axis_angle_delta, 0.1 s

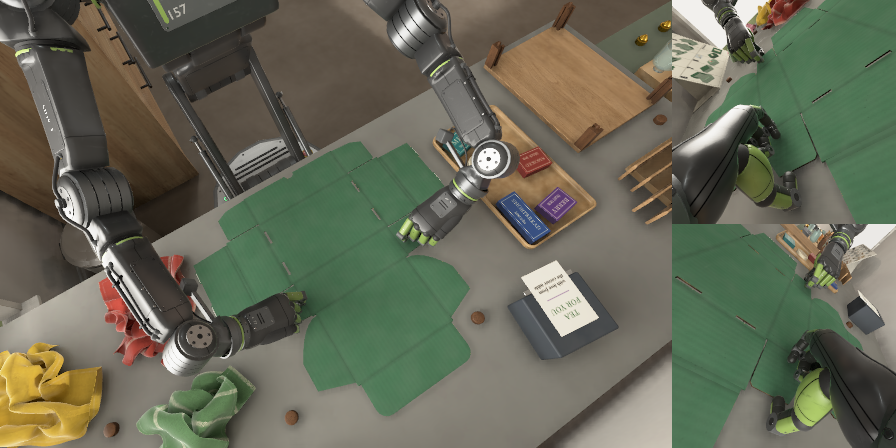R 567 -166 0, 0 11 -99, 4 99 11, 31, tips 16 15 107, 16 78 107, 6 44 74, -10 40 66, -22 39 60. L 569 167 0, 0 -11 -99, -4 99 -11, 30, tips 16 -15 107, 16 -77 108, 6 -44 74, -10 -40 66, -21 -39 60. Base. Camera 749 -104 741, -36 16 -92, 53 84 -6

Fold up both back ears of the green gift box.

right position: -0.2 0.6 -0.2; rotation: 0.98 0.20 -0.03 0.4; gripper: 3.0; thumb: 0.1 0.0 0.0; index: 0.0 0.0 0.0; middle: 0.0 0.0 0.0; ring: 0.0 0.0 0.0; little: 0.0 0.0 0.0
left position: -0.1 -0.6 -0.1; rotation: -0.95 0.24 -0.20 0.4; gripper: 3.0; thumb: 0.0 0.0 0.0; index: 0.0 0.0 0.0; middle: 0.0 0.0 0.0; little: 0.0 0.0 0.0
base: 0.0 0.0 0.0
